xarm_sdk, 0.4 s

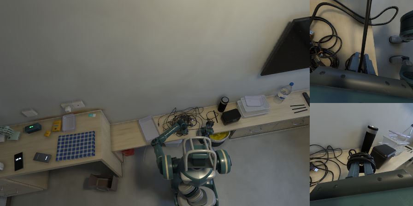R 469 -245 155, 83 -50 -22, -37 -81 45, 14. L 455 -32 23, -9 -33 -94, -96 28 -1, 15. Base. Camera -318 226 1998, 51 2 -86, -8 -99 -7
right.set_servo_cartesian([468.5, -245.3, 154.5, 116.1, -59.7, 35.9])
right.set_gripper_position(108)
left.set_servo_cartesian([455.3, -31.7, 22.8, -179.6, -20.0, -106.2])
left.set_gripper_position(116)
base.move(0.0, 0.0, 0.0)

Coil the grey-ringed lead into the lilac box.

right.set_servo_cartesian([468.6, -247.6, 156.2, 115.5, -59.5, 36.5])
right.set_gripper_position(2)
left.set_servo_cartesian([455.3, -31.6, 22.8, -179.6, -19.9, -106.2])
left.set_gripper_position(115)
base.move(-0.1, 0.2, 0.0)
